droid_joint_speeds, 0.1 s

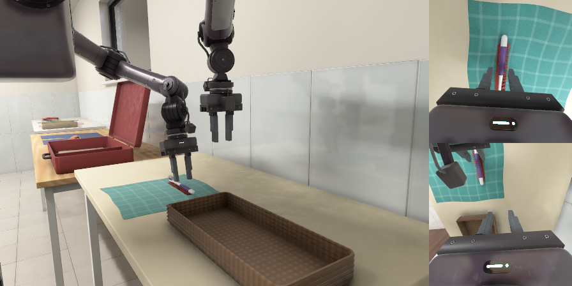R joints 95 16 -108 85 -74 7 68, 502 -49 176, -1 0 -100, 100 1 -1, 34. L joints 66 36 -96 93 -61 -14 52, 437 87 41, 0 -21 -98, -100 0 0, 34. Torso joints 857. Base. Camera 55 -784 302, 49 86 -16, 86 -50 -3

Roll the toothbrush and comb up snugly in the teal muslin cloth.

[0.03, -0.21, -0.46, -0.13, 0.45, 0.12, 0.10, 0.69, 0.28, 0.25, -0.05, -0.15, -0.24, 0.26, -0.25, 0.69, -0.034, 0.000, 0.000, 0.00]
